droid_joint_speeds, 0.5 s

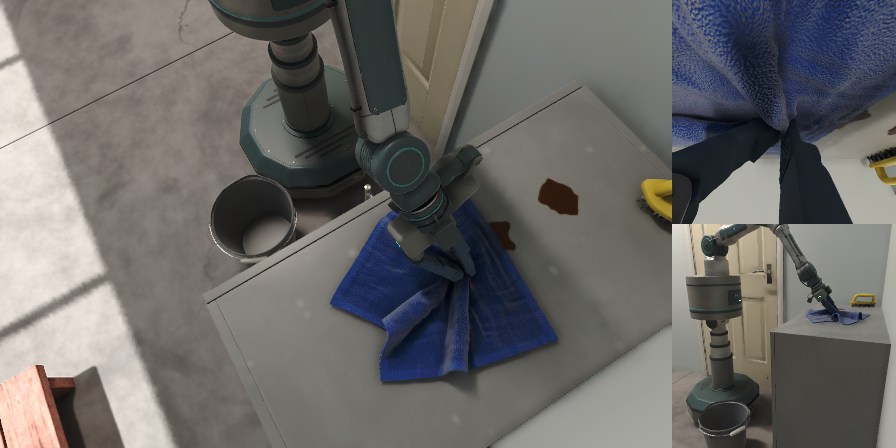R joints 10 66 78 83 19 -87, 806 -61 820, 57 22 -79, -6 97 23, 5. Torso joints 245. Camera 875 -280 1498, -33 11 -94, 50 86 -7

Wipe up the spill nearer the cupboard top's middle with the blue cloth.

[-0.18, -0.06, 0.14, 0.31, -0.05, -0.27, 1.00, 0.000]
